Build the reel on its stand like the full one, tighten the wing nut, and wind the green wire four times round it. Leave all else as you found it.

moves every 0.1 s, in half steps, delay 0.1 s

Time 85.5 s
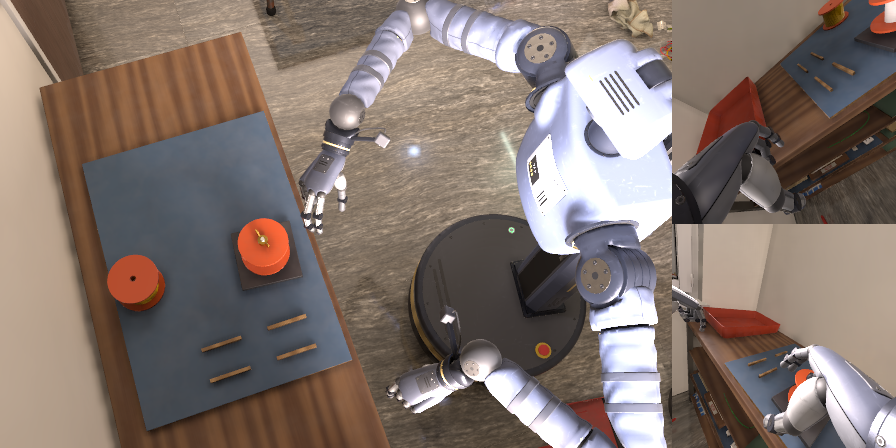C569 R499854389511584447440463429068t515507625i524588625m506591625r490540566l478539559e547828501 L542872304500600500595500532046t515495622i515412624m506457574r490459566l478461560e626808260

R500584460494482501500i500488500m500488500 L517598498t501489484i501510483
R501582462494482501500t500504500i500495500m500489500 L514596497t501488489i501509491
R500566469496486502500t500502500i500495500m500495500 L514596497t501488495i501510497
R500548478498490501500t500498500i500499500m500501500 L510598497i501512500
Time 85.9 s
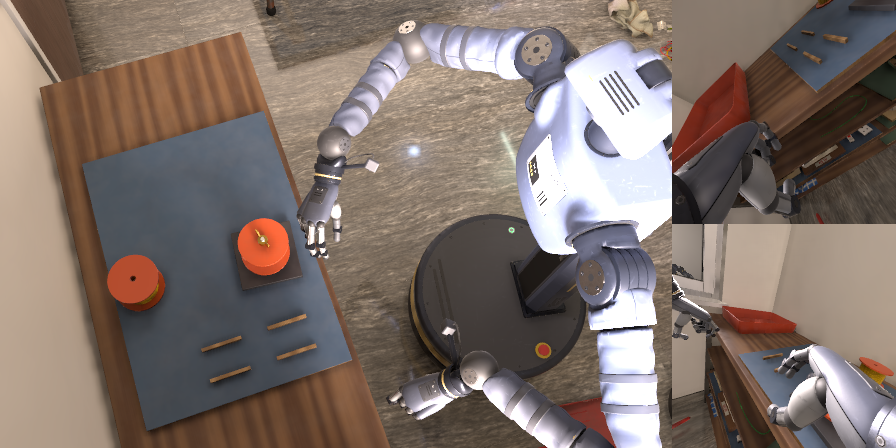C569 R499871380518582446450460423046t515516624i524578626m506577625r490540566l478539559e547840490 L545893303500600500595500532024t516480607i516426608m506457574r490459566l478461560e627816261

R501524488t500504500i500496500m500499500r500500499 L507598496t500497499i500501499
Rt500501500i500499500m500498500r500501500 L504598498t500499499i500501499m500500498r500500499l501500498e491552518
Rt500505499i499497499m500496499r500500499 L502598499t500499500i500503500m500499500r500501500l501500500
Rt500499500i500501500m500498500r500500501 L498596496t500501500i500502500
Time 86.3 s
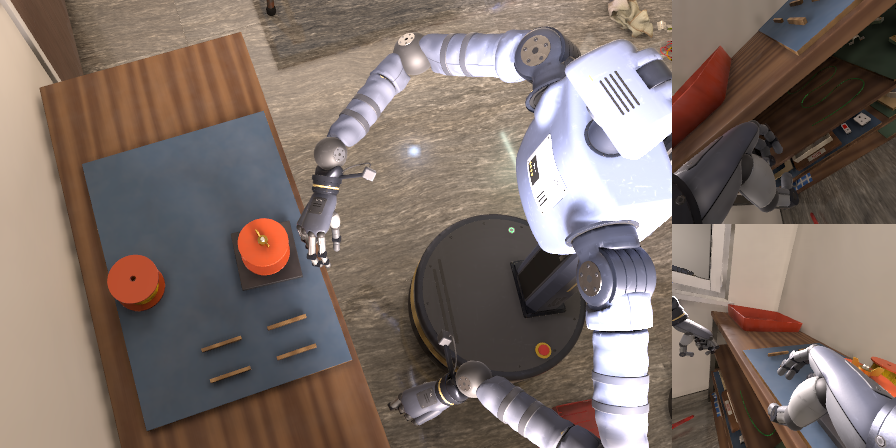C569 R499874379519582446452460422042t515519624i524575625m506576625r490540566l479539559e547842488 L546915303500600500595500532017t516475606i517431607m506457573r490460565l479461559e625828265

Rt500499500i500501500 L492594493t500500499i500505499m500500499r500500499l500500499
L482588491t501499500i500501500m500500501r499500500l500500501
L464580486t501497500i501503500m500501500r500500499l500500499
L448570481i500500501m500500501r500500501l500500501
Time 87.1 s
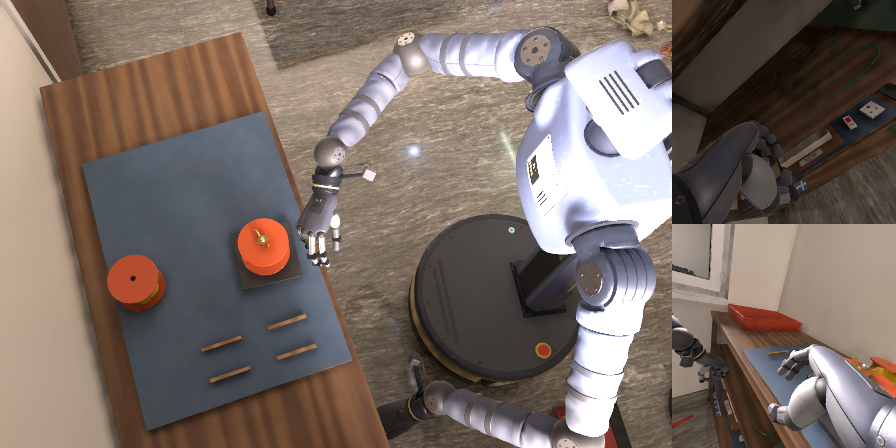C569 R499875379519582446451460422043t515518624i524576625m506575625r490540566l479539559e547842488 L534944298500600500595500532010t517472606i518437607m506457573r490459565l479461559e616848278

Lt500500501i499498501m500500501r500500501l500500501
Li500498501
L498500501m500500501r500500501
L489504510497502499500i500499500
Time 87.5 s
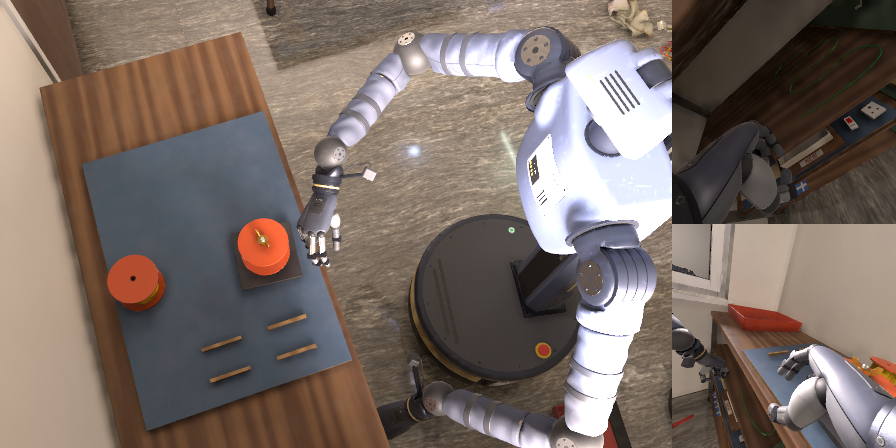C569 R499875379519582446451460422043t515518624i524576625m506575625r490540566l479539559e547842488 L533944298500600500595500532010t517471606i518435608m506457574r490459566l479461560e616848278

L479506521493502499500e473512513
L466510535489504496500e462522523
Re496496502 L456512542487504495500e456530537
L452514546487504495500
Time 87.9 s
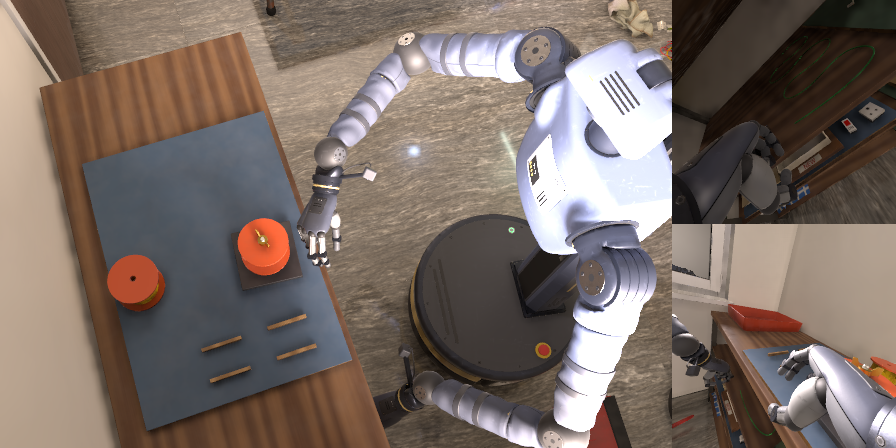C569 R499875379519582446452460422043t515518624i524576625m506575625r490540566l479539559e547842488 L527946304502600493595500530011t517471606i518435608m506457574r490460566l479461560e608853283

L452516546487506495500
R500500500 L453516545487506495500
L453514545487506497500
L452514546486506498500
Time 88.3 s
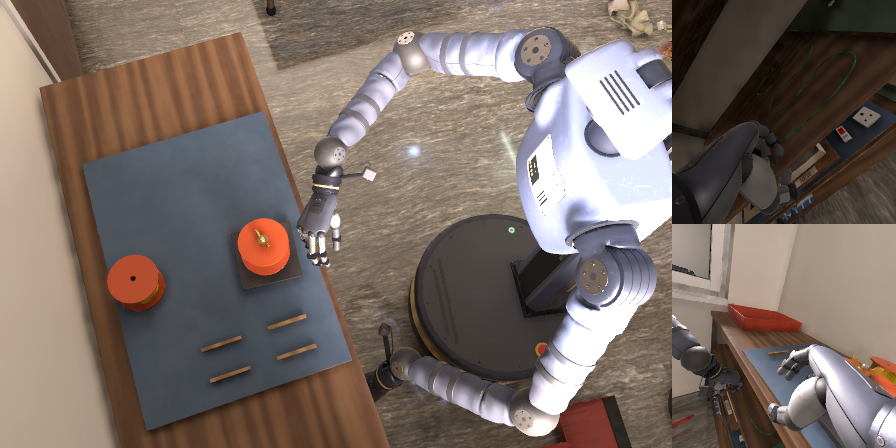C569 R499875379519582446452460422043t515518624i524576625m506575625r490540566l479539559e547841488 L516950314505598483597500526011t517471606i518435608m506457574r490460566l479461560e597859294

L452514544485504496500
L457512530490504498500
L462510514495502498500
L469510500
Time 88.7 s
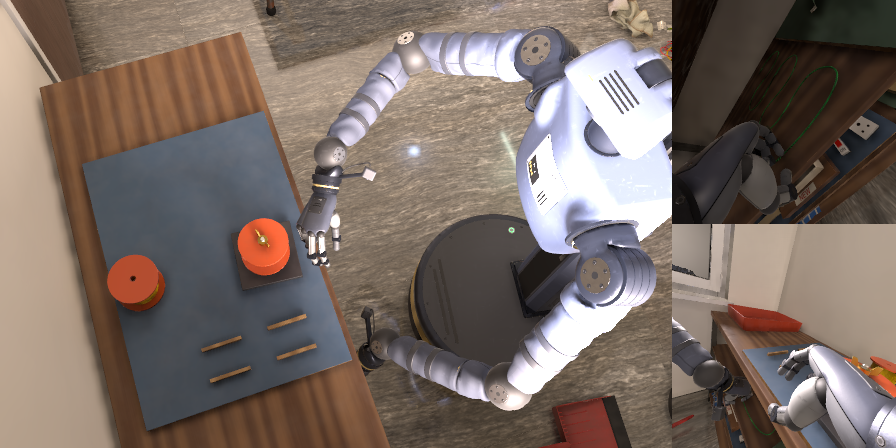C569 R499875379519582446451460422043t515518624i524576625m506575625r490540566l479539559e547841488 L507953320506597475597500523011t517471606i518435608m506457574r490460566l479461560e588862306

L472510494
L483512493
L492510497
L499508498
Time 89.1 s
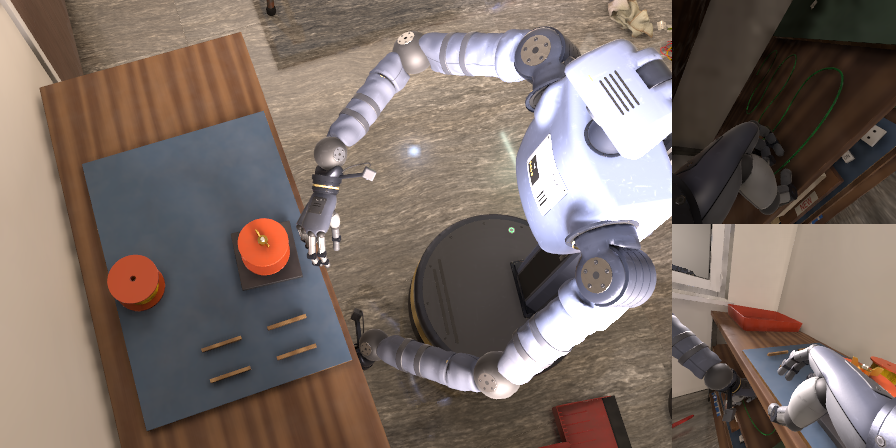C569 R499875379519582446452460422043t515518624i524576625m506575625r490540566l479539559e547841488 L502955319506597475597500523011t517471606i518435608m506457574r490460566l479461560e584862310

L500506500
L500506500
hold
hold
Lt500496500i500503501
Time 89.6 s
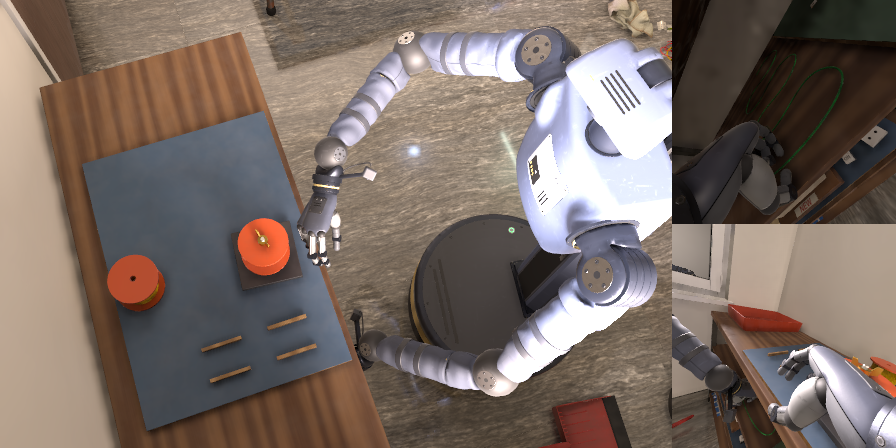C569 R499874379519582446452460422043t515518624i524576625m506575625r490540566l479539559e547841488 L502955319506597475597500523010t517471606i518436607m506457574r490460566l479461560e584862311

Lt500495500i500504501
hold
Li500504501
Lt500498500i500504501
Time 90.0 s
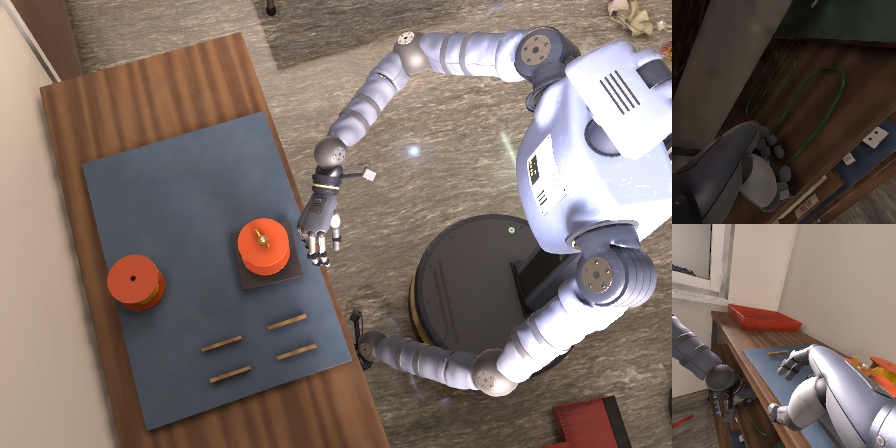C569 R499875379519582446452460422043t515518624i524576625m506575625r490540566l479539559e547841488 L502955319506597475597500523004t517467606i518439607m506457574r490460566l479461560e584862311

Li500504501
Lt500498500i500504501
Lt500497500i500504501
Li500504500
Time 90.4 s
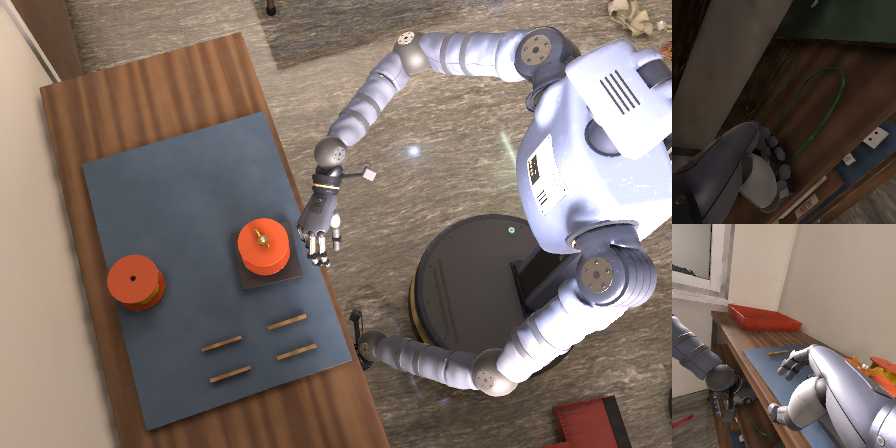C569 R499874379519582446452460422043t515518624i524576625m506575625r490540566l479539559e547841488 L502955319506597475597500523000t517464606i519443608m506457574r490460566l479461560e584862311

Lt500497500i500505500
Lt500497500
Li500504500
Lt500496500i500504500
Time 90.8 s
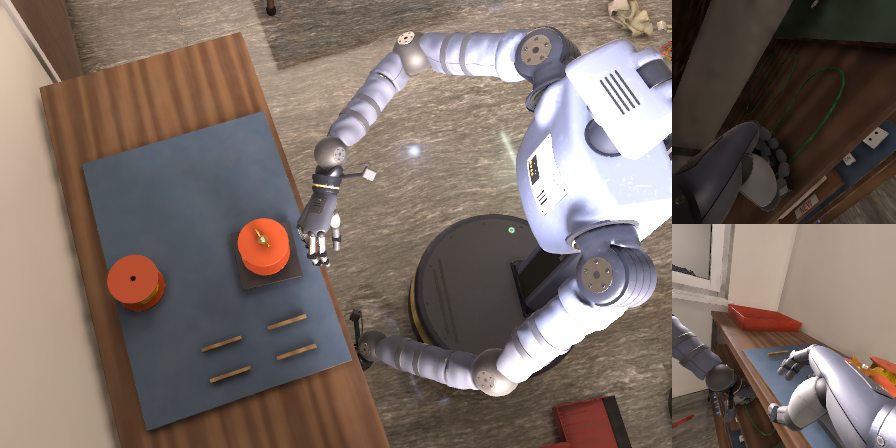C569 R499874379519582446452460422043t515518624i524576625m506575625r490540566l479539559e547841488 L502955319506597475597500523000t517461606i519448607m506457574r490460566l479461560e584862311

Lt500496500
Li501504500
Lt501495500i501504499
hold
Lt501498498i500502499
Lt501495497i501505497m500500497r500500497l501500498
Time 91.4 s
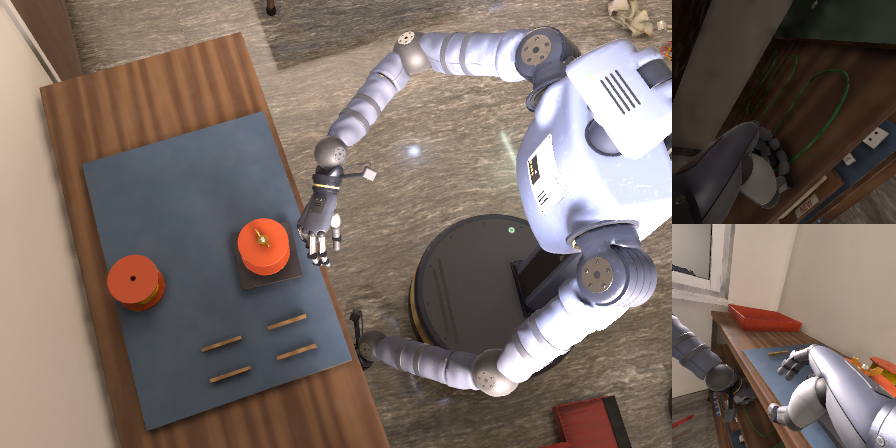C569 R499874379519582446452460422043t515518624i524576625m506575625r490540566l479539559e547841488 L502955319506597475597500523000t517459607i520448608m506457574r490460566l479461559e584862311

hold
Lt501495497m500500497l501500497
L505508502m500500497r500500497l501500497
Lm500500497
Lm500500497r500500497l500500498
Lm500500497r500500497l500500498
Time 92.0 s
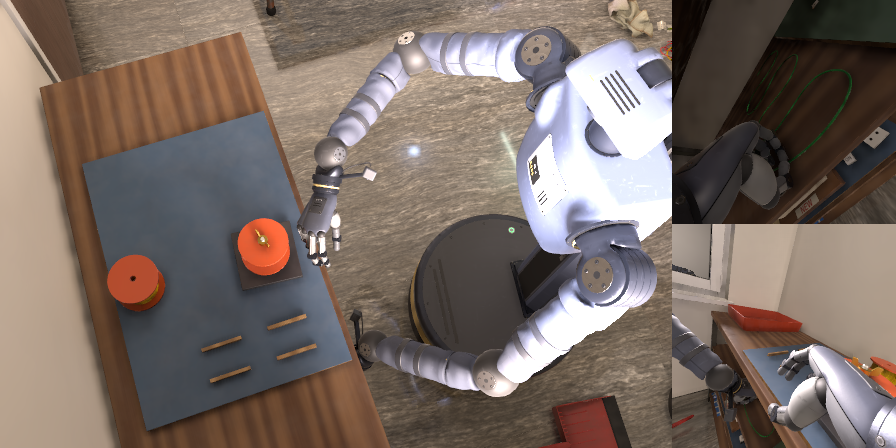C569 R499874379519582446452460422043t515518624i524576625m506575625r490540566l479539559e547841488 L502955319506597475597501523000t518459607i520449608m506457569r490460562l480461556e584862311

Lm500500497
L505504502l500499498
L508500503m500499498r499499498
L515496504502498504500e512500483
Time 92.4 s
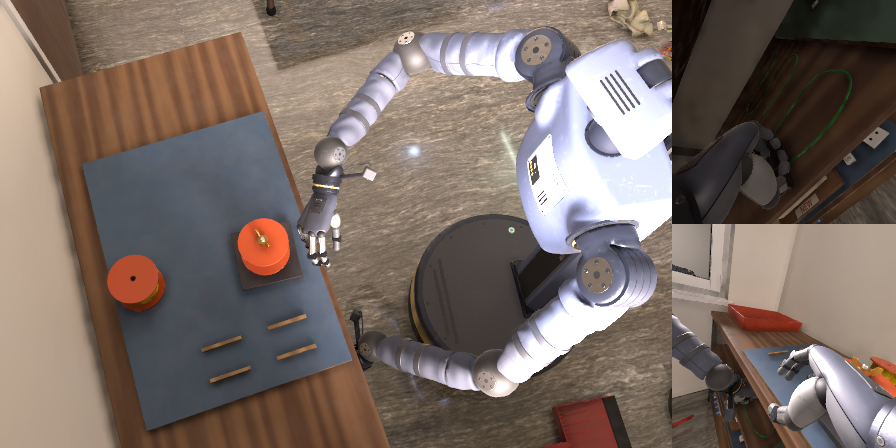C569 R499875379519582446452460422043t515518624i524576625m506575625r490540566l479539559e547841488 L502955319506597475597500523000t518459607i520448608m507457566r491460559l479460553e584862310

L525494505503494510500l500499499
L539496507504490518500t500496498i499504498r500499500l500499500
L553500512507488523500i499503498m500500502r500499501l500500501
L558502514506488526500
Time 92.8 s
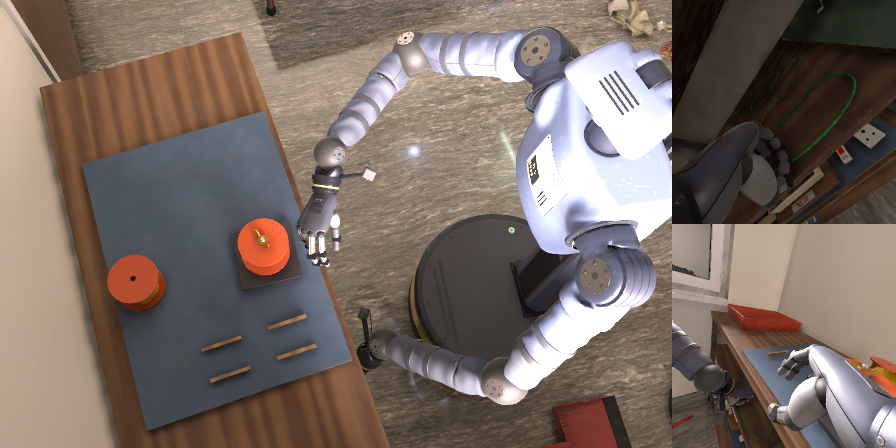C569 R499875379519582446451460422043t515518624i524576625m506575625r490540566l479539559e547841488 L509954321498597478595509528000t517459607i519449608m506456565r490459558l478459553e594864305

L558502514506486526500r500500502
L558504514506486526500i501504498r500500501e557514494
L555504513507488523500t501495497
L546506511505490520500t501496498r500500499
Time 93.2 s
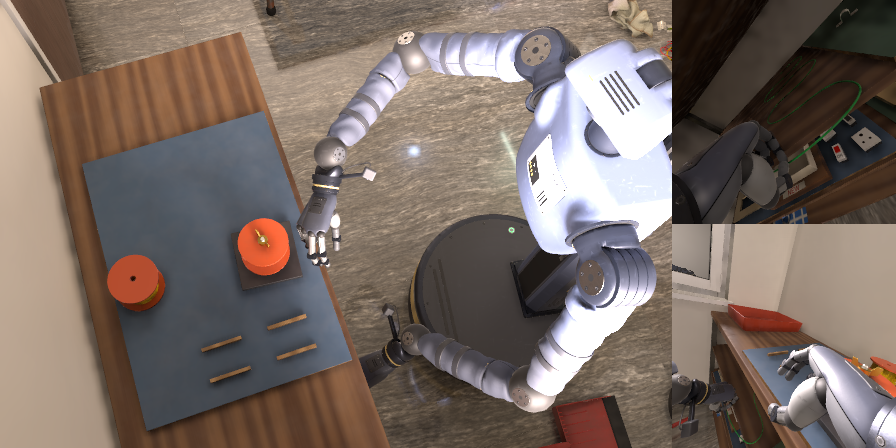C569 R499874379519582446452460422043t515518624i524576625m506575625r490540566l479539559e547841488 L521955324481596482589525539000t517459607i519449608m507456566r490458560l478460554e607868303

L536508509504492513500
L529510510503496510500i500503498
L524508508501496506500r500500501l501500501
L519508506500496504500m500501501
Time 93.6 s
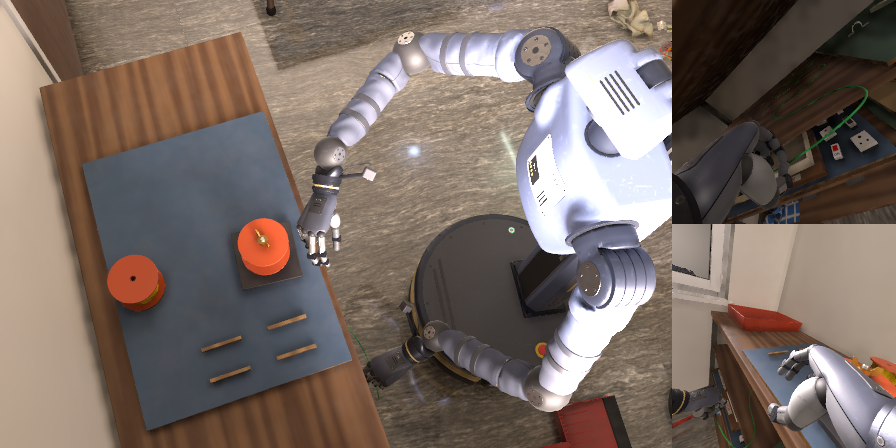C569 R499875379519582446451460422043t515518624i524576625m506575625r490540566l479539559e547841488 L528956326472594483584533544000t517459607i519449608m507456567r490459559l478460554e613870305

L513506505502498504500
hold
hold
L500500500
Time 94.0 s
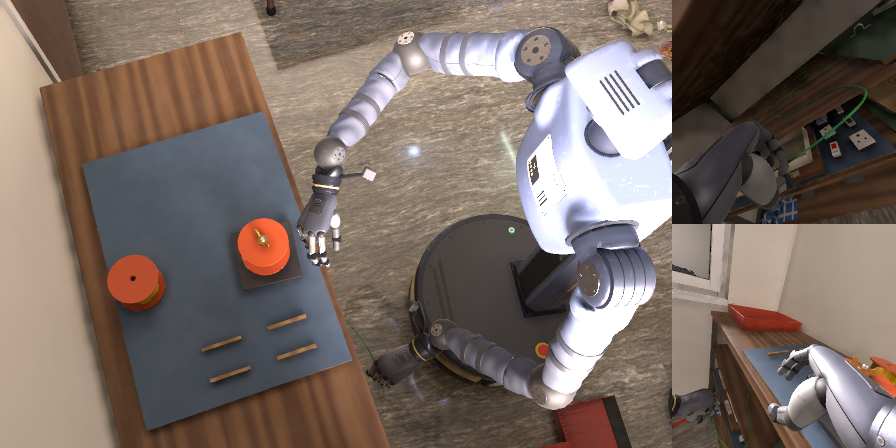C569 R499875379519582446452460422043t515518624i524576625m506575625r490540566l479539559e547841488 L530957327470594484582534545000t517459607i519449608m507457567r490458560l479460554e614870306

hold
L500502500
L500506500
L498512501
L497518499
L497522499
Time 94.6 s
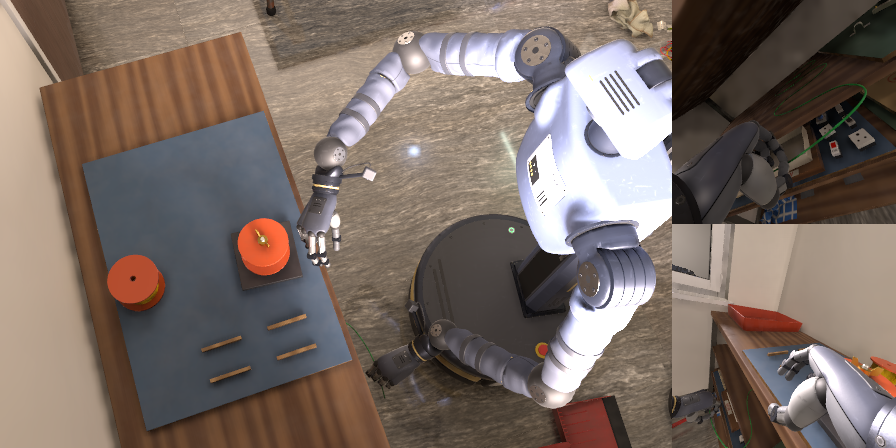C569 R499875379519582446452460422043t515518624i524576625m506575625r490540566l479539559e547841488 L530959327470594484582534545000t517459607i519449608m507457567r490458560l479460554e613871307

L497520499
L497516499
hold
hold
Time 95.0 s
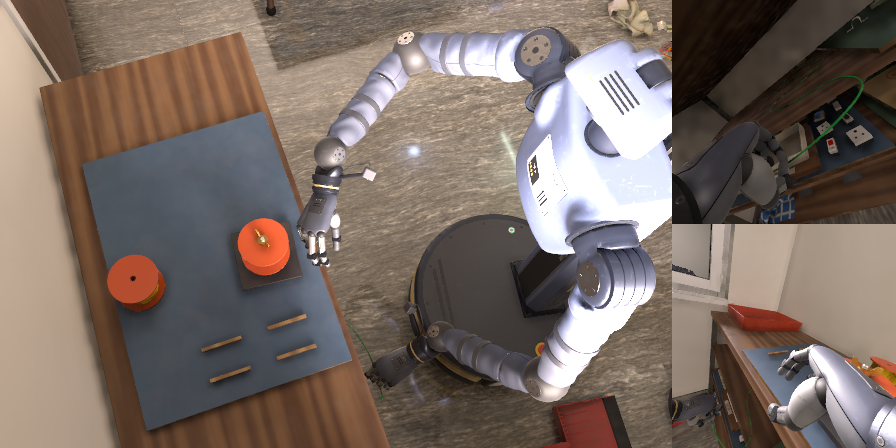C569 R499875379519582446452460422043t515518624i524576625m506575625r490540566l479539559e547841488 L530963326470594484582534545000t517459607i519449608m507457567r490458560l479460554e612872310

hold
L500500500t501497499i500501501m500500501
Lt501506507i498490511m499501512r500500501
Lt500523516i498471518m498490537r500500502l500500501
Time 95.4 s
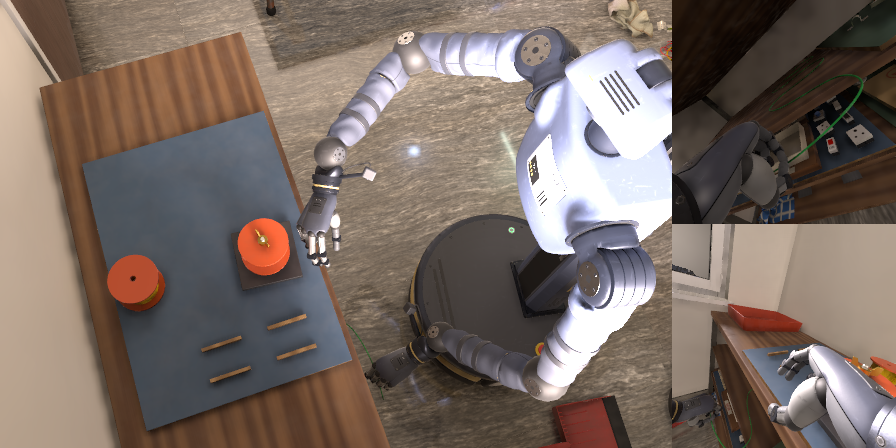C569 R499875379519582446452460422043t515518624i524576625m506575625r490540566l479539559e547841488 L530963327470594484582534545000t517460609i519447611m506457570r490458560l479460555e612872310

Lt497543516i501456515m497464553l500500502
Lt498542510i505460506m498443544r500500502
Lt500529502i505474499m501451522r500500502l500500502
Lt500514498i505488497m503472504r500500502
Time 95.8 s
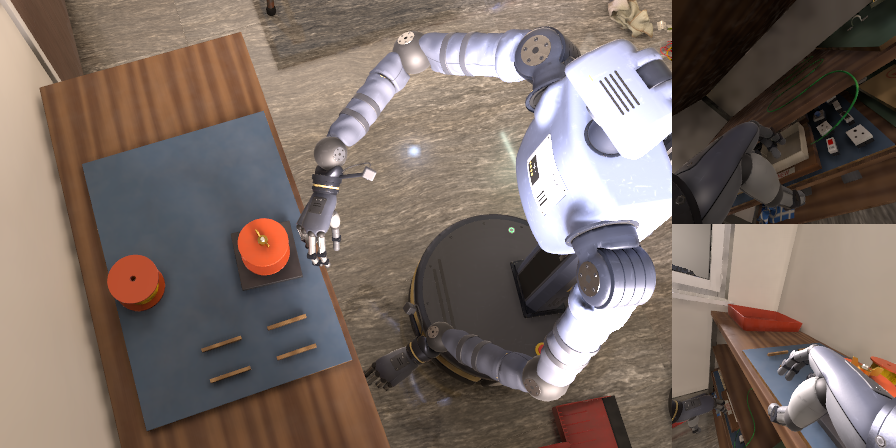C569 R499875379519582446452460422043t515518624i524576625m506575625r490540566l479539559e547841488 L530963327470594484582534545087t516505625i521399626m504408626r490459563l478460557e612872310

Lt499507498m502485500r500500502l500500502
hold
Lr500501501
Lr500501501l500501501
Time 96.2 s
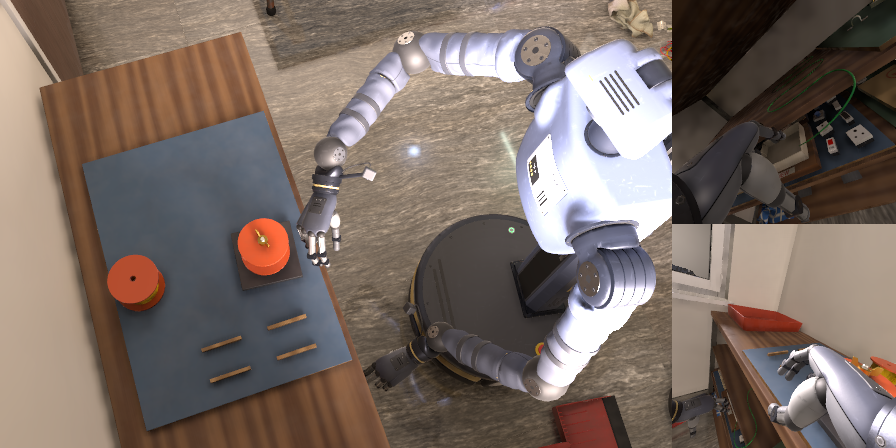C569 R499875379519582446452460422043t515518624i524576625m506575625r490540566l479539559e547841488 L530963327470594484582534545096t515512623i524398626m506394626r490459565l478460558e612872310

hold
Lr500501501
Ll501500501
hold
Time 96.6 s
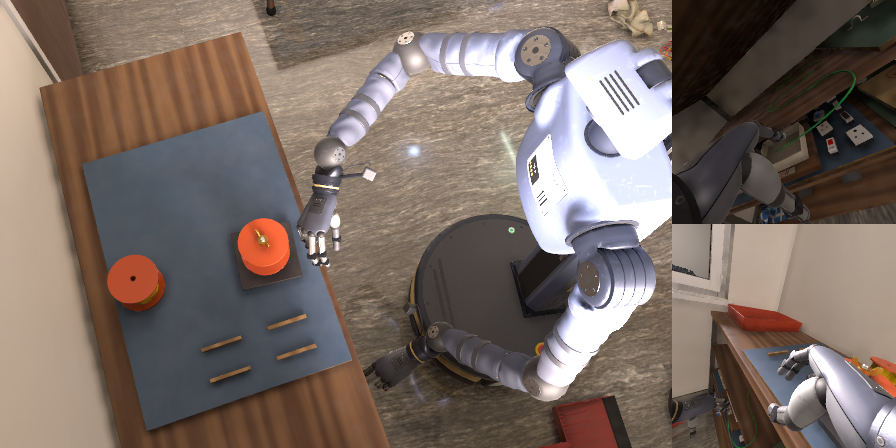C569 R499875379519582446452460422043t515518624i524576625m506575625r490540566l479539559e547841488 L530963327470594484582534545096t515512623i524398626m506393626r490460566l478461559e612872310

hold
hold
hold
hold
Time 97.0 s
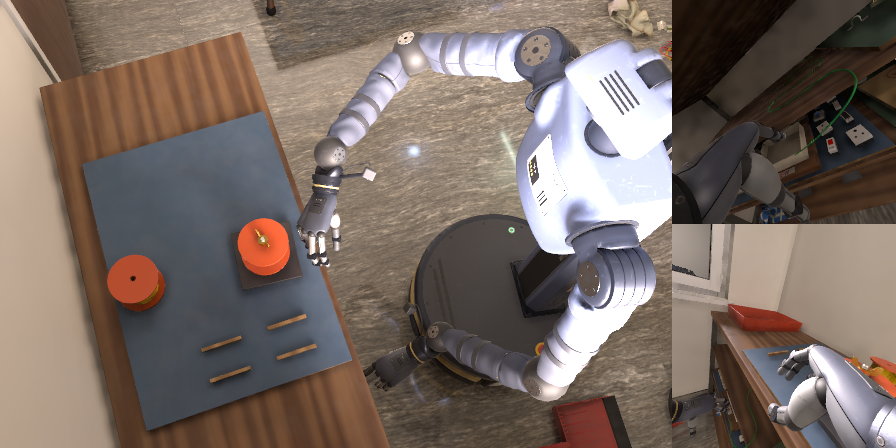C569 R499875379519582446452460422043t515518624i524576625m506575625r490540566l479539559e547841488 L530963327470594484582534545096t515512623i524398626m506393626r490460566l479461560e612872310

hold
hold
hold
hold
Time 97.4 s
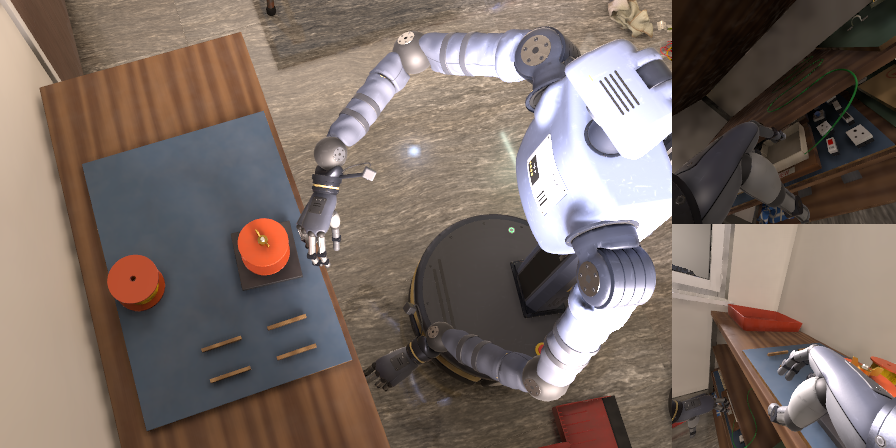C569 R499875379519582446452460422043t515518624i524576625m506575625r490540566l479539559e547841488 L530963327470594484582534545096t515512623i524398626m506393626r490460566l479461560e612872310

hold
hold
hold
hold
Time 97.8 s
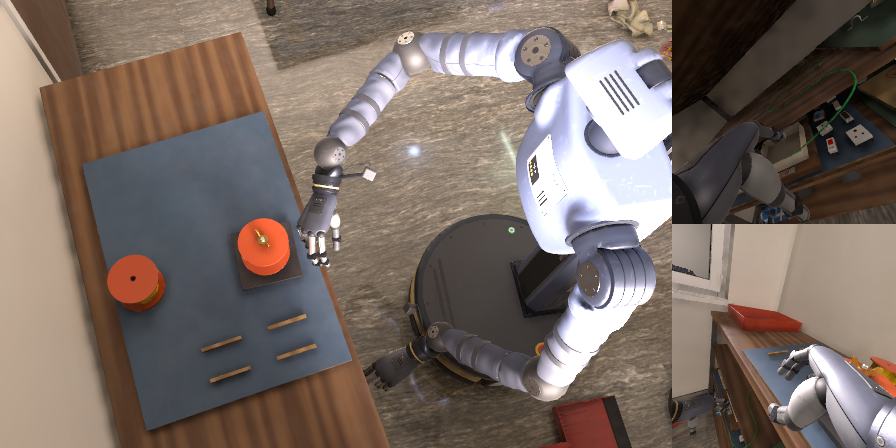C569 R499875379519582446452460422043t515518624i524576625m506575625r490540566l479539559e547841488 L530963327470594484582534545096t515512623i524398626m506393626r490460566l479461560e612872310

hold
hold
hold
hold
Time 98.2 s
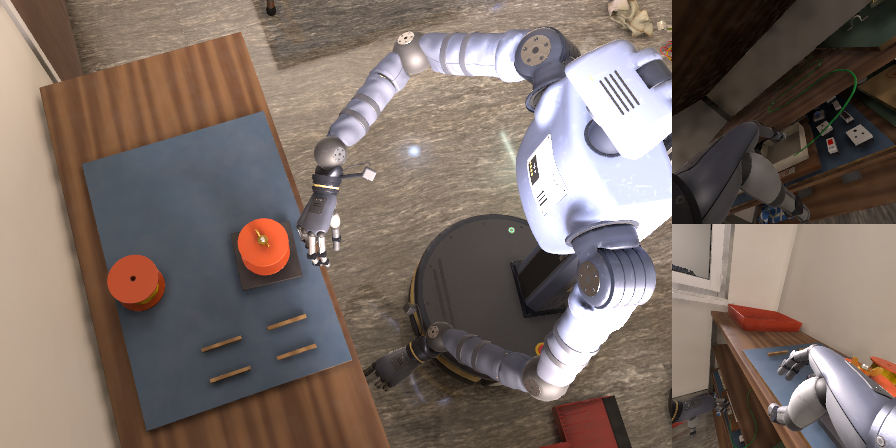C569 R499875379519582446452460422043t515518624i524576625m506575625r490540566l479539559e547841488 L530963327470594484582534545096t515512623i524398626m506393626r490460566l479461560e612872310

hold
R516496514496502506500 L504484500502500508500t500494502i500504500m500507500
R534492532493504512500 L509464500502502517500t500488502i500509500m500512500
R554486551489508519500 L514442497503504525500t500489501
R569482562487510524500 L517428498506506530500t500489500m500511499e534480452
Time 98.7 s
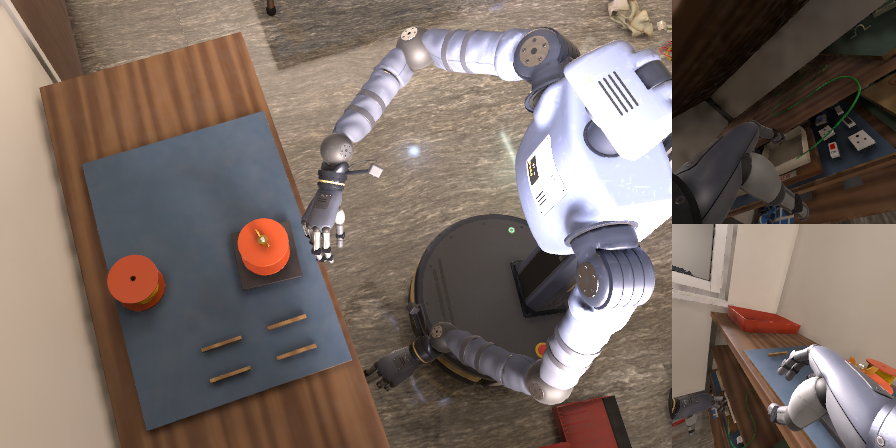C569 R504873383512581443453454425043t515518624i524576625m506575625r490540566l479539559e554841498 L530958327462591485580540545085t515504625i523406627m506402626r490460566l479461560e617870305

R576482567486512525500 L516424496505506533500t500491500i500506499m500511500e530476452
R572482565486512525500 L513426496505506533500t500490500i500509500m500512500
R561486557488508521500 L507436496505506529500t500489500i500510500m500512500
R553488548490506516500e588510539 L504446496505506524500t500490500i500510500m500512500
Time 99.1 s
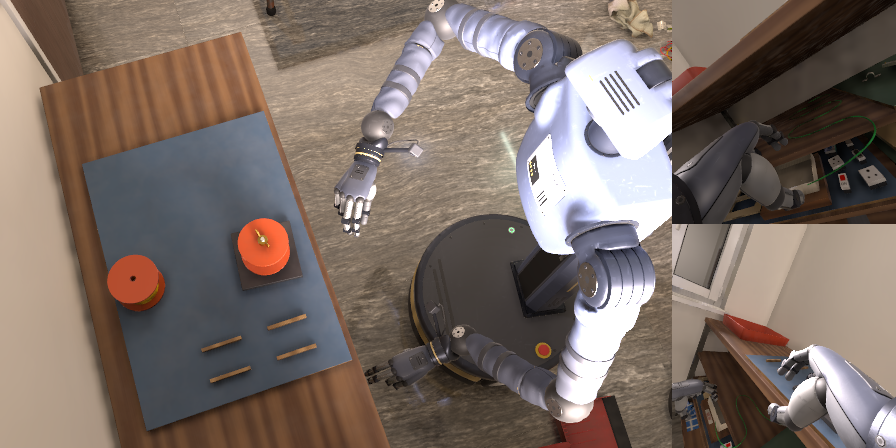C569 R519869397491575435457438435043t515518624i524576625m506575625r490540566l479539559e573839515 L533941326441580491570556544063t515492625i523414626m506415626r490460566l479461560e623865296

R547490541490506516500e597524525 L502450495504504522500t500491500i500511500m500507500
R545492540490508516500 L500454496504504522500t500492500i500505500m500505500
R545492542490508516500 L497454495503504521500t500498500i500505500m500503500
R547492541490506516500 L496452493503504521500t500497500
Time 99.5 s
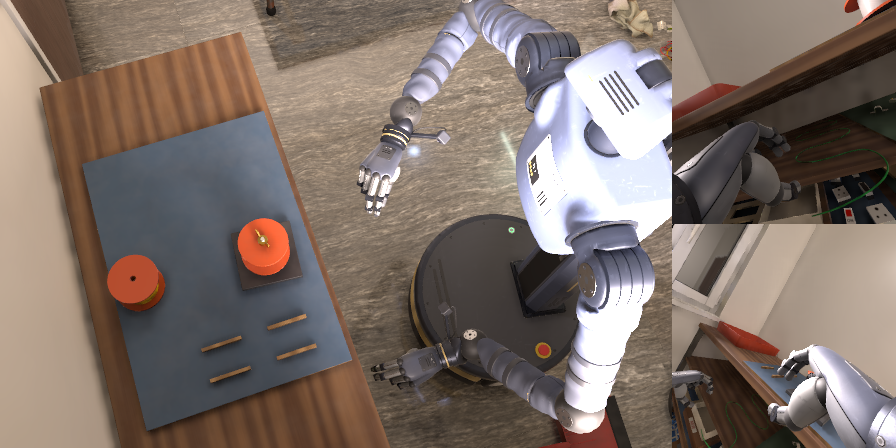C569 R529866407479568430462428442043t515518624i524576625m506575625r490540566l479539559e597846518 L533930325428570496561566544042t515482625i523425626m506425625r490460566l479461560e625862292

R552490546491508518500 L493448490503504525500t500497499i500505499m500502499l500500499
R558490554490510521500 L491442491504504527500t500499500i500501500m500501500
R556490555489508519500e650514448 L491442491504504527500t500499500
R546492544490506516500e615502452 L492452493504504522500
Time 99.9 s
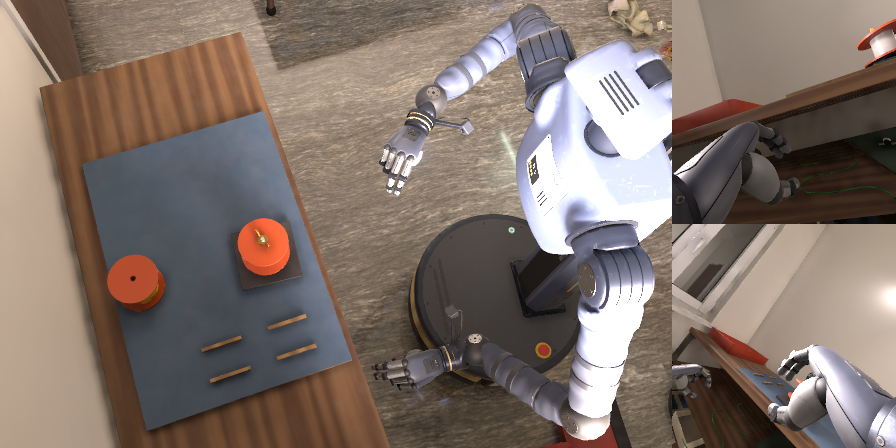C569 R540863418465559427469419450043t515518624i524576625m506575625r490540566l479539559e630851510 L531917324417555500550575544037t515480624i523428625m506427625r490460566l479461559e626860289

R532496529495504512500 L493468495503504514500t500499500
R512500512498502505500 L496486497501502506500l500500501
R503502501498500501500
hold
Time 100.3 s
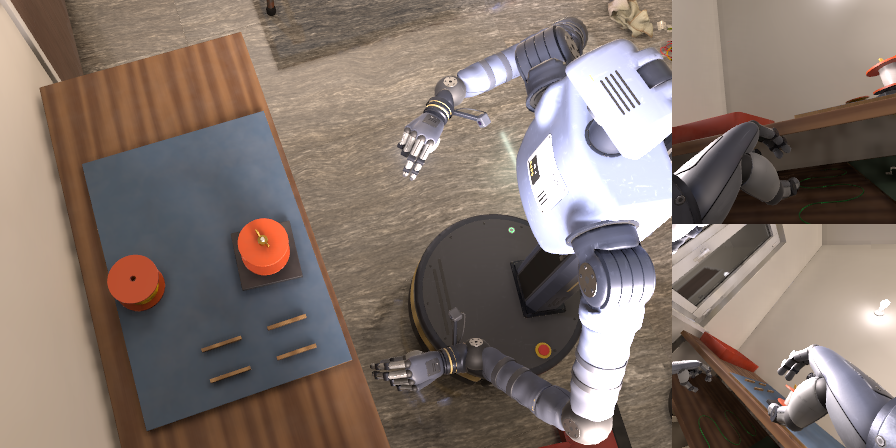C569 R546862423458553426474415453043t515518624i524576625m506575625r490540566l479539559e640850505 L529910323412547503544578544037t515479625i523427626m506427625r490460566l479461560e625859287

L500500500
L500502500
R500508500e498508501 L500508500e496508500
R500518500e498520501 L500518500e495520498
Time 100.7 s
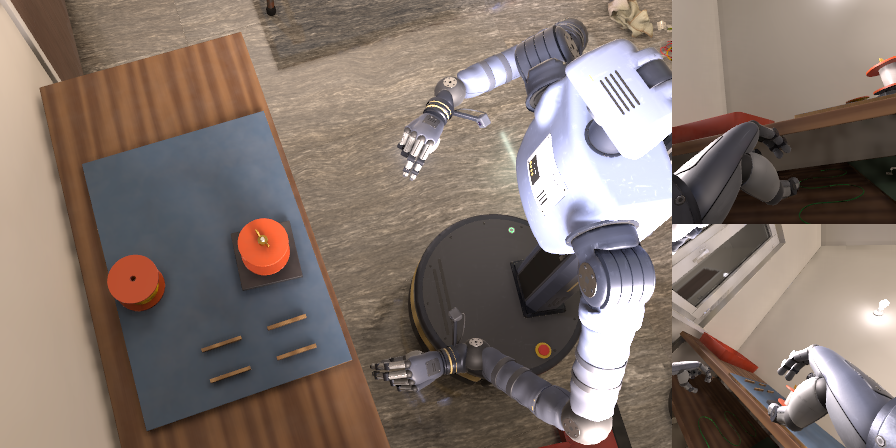C569 R546863423459553426474415454043t515518624i524576625m506575625r490540566l479539559e640851505 L530911323412547503543578544037t515479625i523427626m506427625r490460566l479461560e625859288

R500528500e498530501 L500528500e499530498
R500536500e500536500 L500536500e500538500
R500544500e501542497 L500544500e499542503
R500552500e501546493 L500550500e496546506
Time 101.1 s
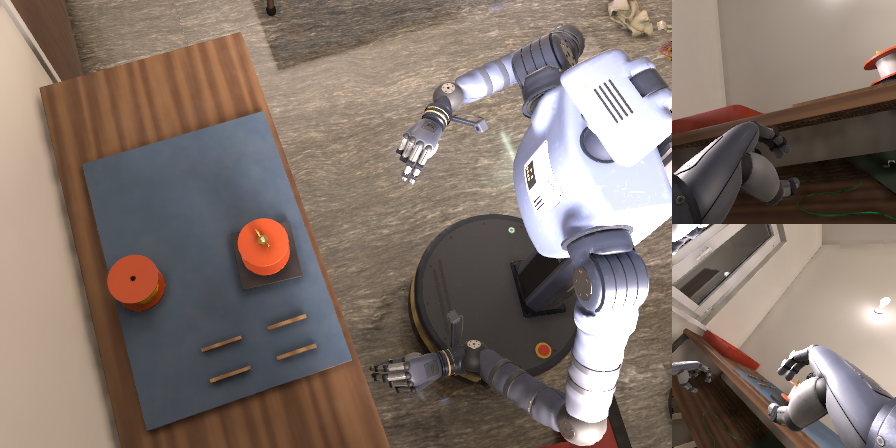C569 R546871423459553426474415454043t515518624i524576625m506575625r490540566l479539559e640859505 L530920323412547503544578544037t515479625i523427626m506427625r490460566l479461560e625867288

R500546500e500544496 L500546500e498544505
R500542500e499542498 L500542500e499542503
R500540500e500540500 L500542500e498542501
R500538500e499540503 L500538500e500540500
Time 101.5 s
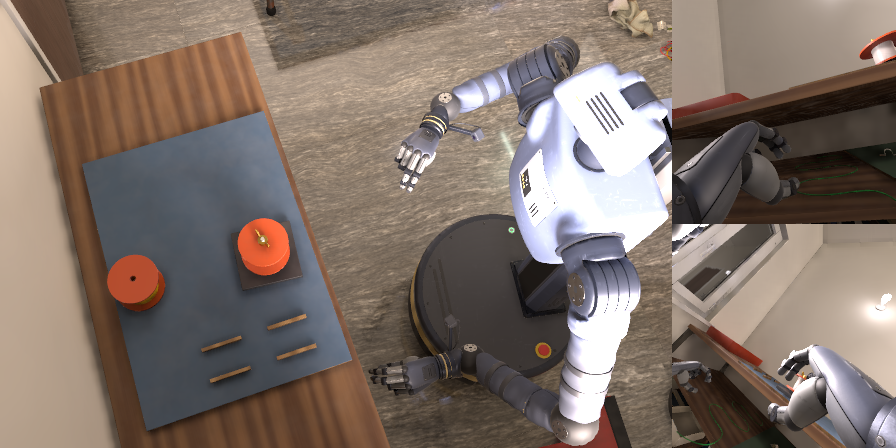C569 R546881423459553426474415454043t515518624i524576625m506575625r490540566l479539559e640869504 L530930323412547503543578544037t515479625i523427626m506427625r490460566l479461560e625877288

R500538500e499540503 L500538500e500540500
R500540500e500540500 L500540500e500542500
R500540500e500540500 L500538500e500540500
R500540500e500540500 L500540500e498540501
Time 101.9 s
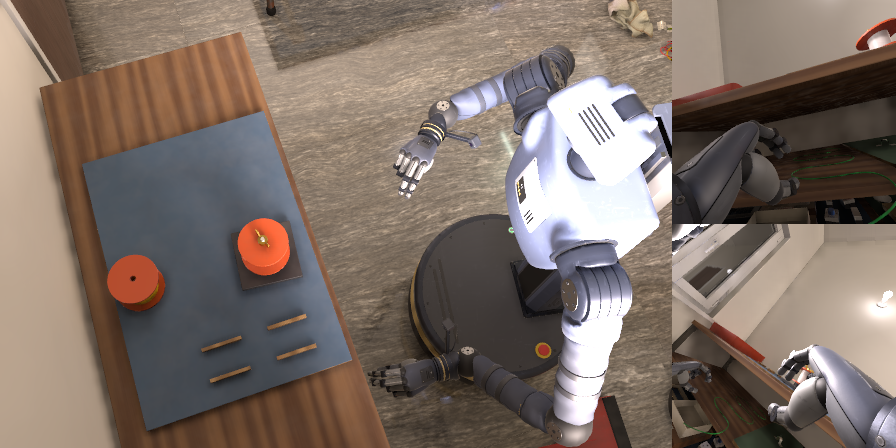C569 R546890423459553426474415454043t515518624i524576625m506575625r490540566l479539559e640878504 L529938323412547503543578544037t515479625i523427626m506427625r490460566l479461560e625886288

R500538500e498540501 L499540498e500540500
R500540500e500540500 L500540500e500542500
R500542500e500540500 L500540500e500542500
R500542500e500540500 L500540500e498542501
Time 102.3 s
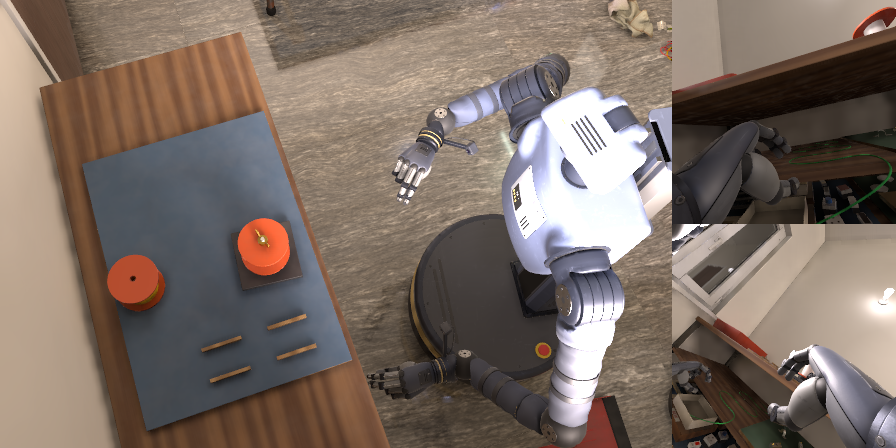C569 R546899423459553426474415454043t515518624i524576625m506575625r490540566l479539559e640887504 L529948323412547503543578544037t515479625i523427626m506427625r490460566l479461560e625895288

R500540500e500540500 L500540500e498540501
R500538500e500538500 L500540500e500540500
R500536500e499538503 L500536500e500540500
R500536500e499538503 L500536500e500540500
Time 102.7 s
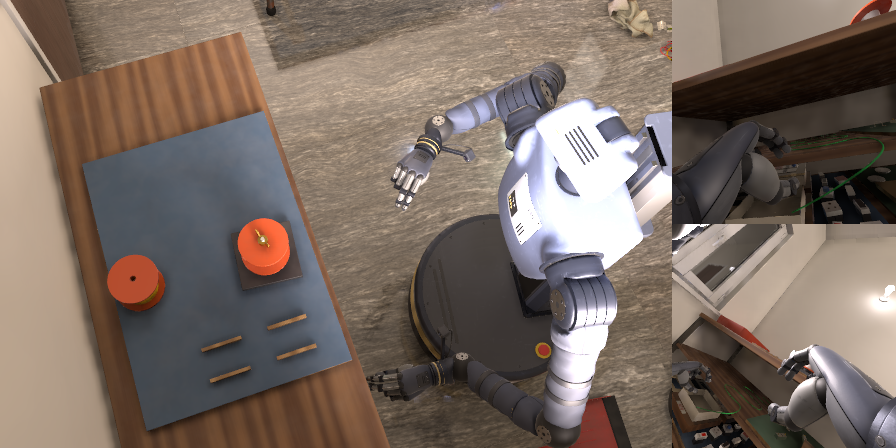C569 R546908423459553426474415454043t515518624i524576625m506575625r490540566l479539559e640895504 L529956323412547503543578544037t515479625i523427626m506427625r490460566l479461560e625903288

R500538500e500540500 L500538500e500540500
R500540500e500540500 L500540500e500540500
R500538500e501538502 L500538500e500540500
R500532500e498536505 L500532500e501536497
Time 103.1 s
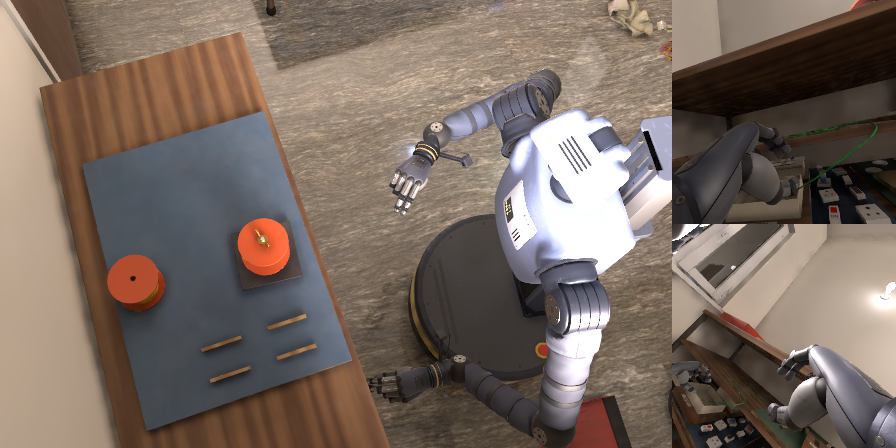C569 R546917423459553426474415454043t515518624i524576625m506575625r490540566l479539559e640904504 L529965323412547503543578544037t515479625i523427626m506427625r490460566l479461560e625912288

R500522500e499528507 L502522499e502530495
R500512500e500516504 L500512500e500516496
L500504500
hold
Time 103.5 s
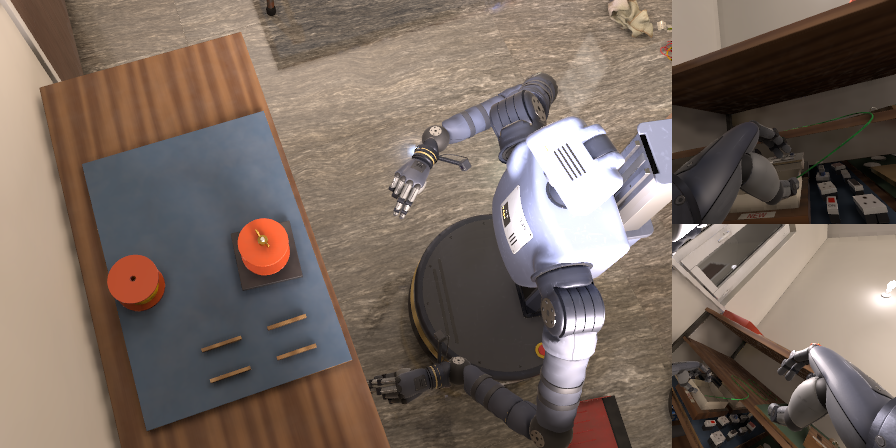C569 R546920423459553426474415454043t515518624i524576625m506575625r490540566l479539559e640908505 L529968323412547503544578544037t515479625i523427626m506427625r490460566l479461560e625916287

hold
hold
L488506499
L474514497499504503500
L461520497499508503500
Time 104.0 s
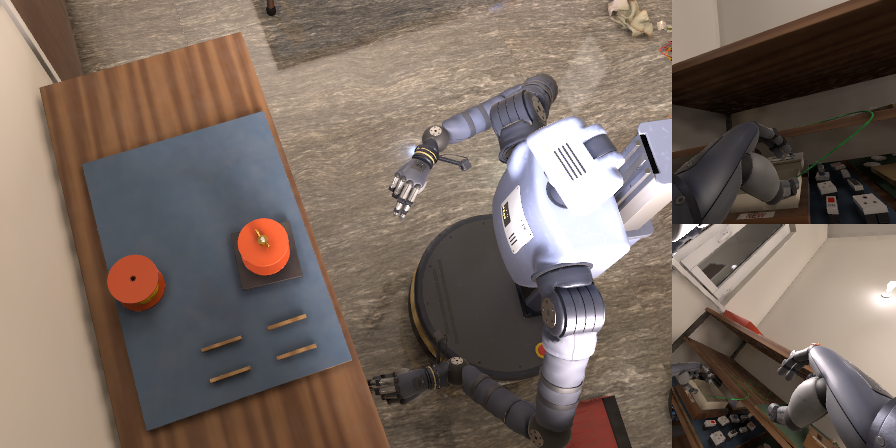C569 R546920423459553426474415454043t515518624i524576625m506575625r490540566l479539559e640908505 L527969322412547504543579543037t515479625i523427626m506427625r490460566l479461560e623917288

L454526496498508501500
L454526496498506501500
L459522498498506501500
L467518501
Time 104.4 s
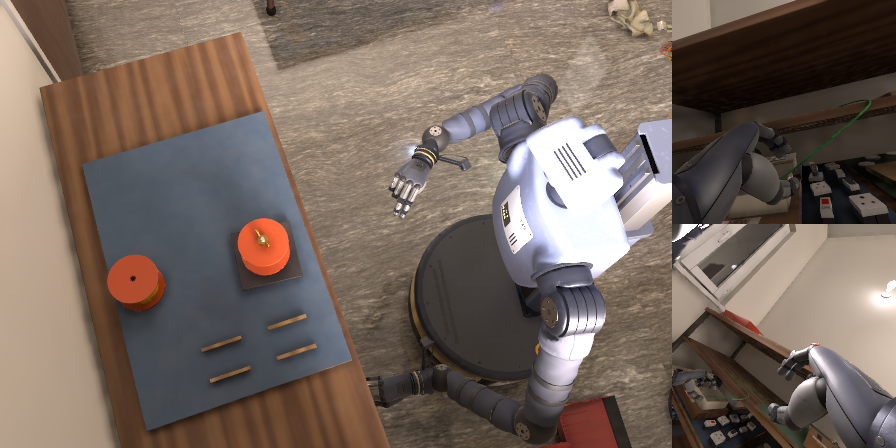C569 R546920423459553426474415454043t515518624i524576625m506575625r490540566l479539559e640908505 L517975322411546508545580540037t515479625i523427626m506427625r490460566l479461560e616920292

L474514502
L480510501
L487506500
L494504501
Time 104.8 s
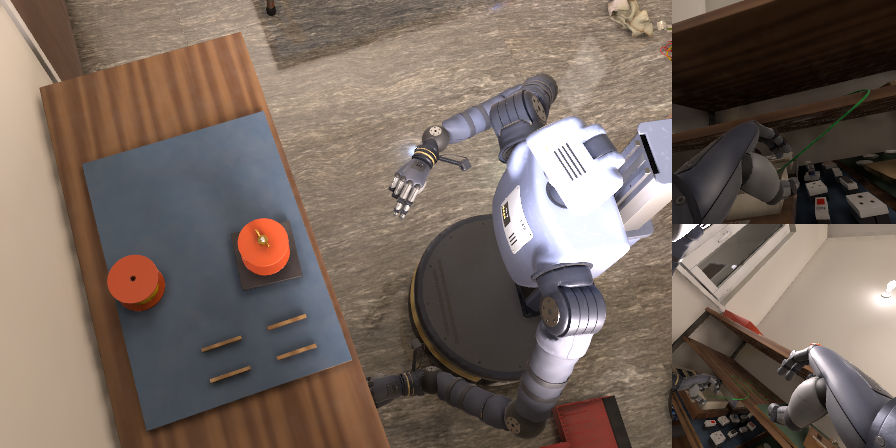C569 R546920423459553426474415454043t515518624i524576625m506575625r490540566l479539559e640908505 L512977322411546508545580540037t515479625i523427626m506427625r490460566l479461560e612921295

hold
hold
L497500499t500495500i500506500m500504500
L496500500m500505500
L496500500t500495500i500507500m500505500
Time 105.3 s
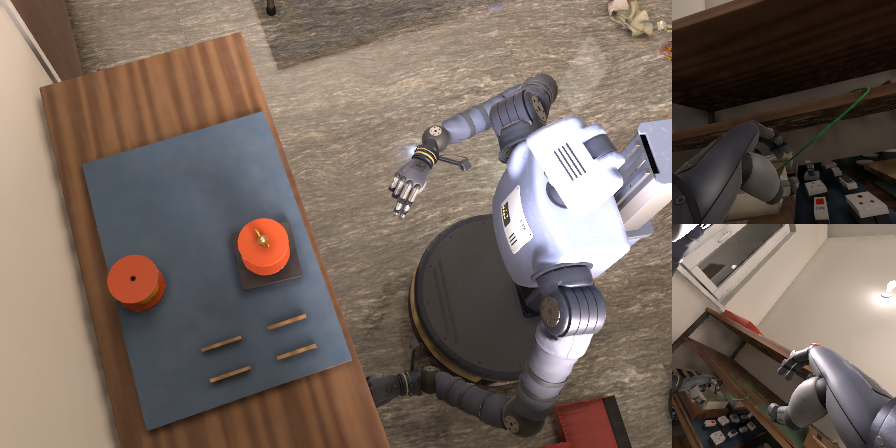C569 R546920423459553426474415454043t515518624i524576625m506575625r490540566l479539559e640908505 L511977322411546508545580540030t515476625i523431626m506430625r490460566l479461560e612921296

Lt500495500i500507500m500505500
Lt500495500i500507500m500505500
Lt500495500i500507500m500505500
Lt500495500i500507500m500505500
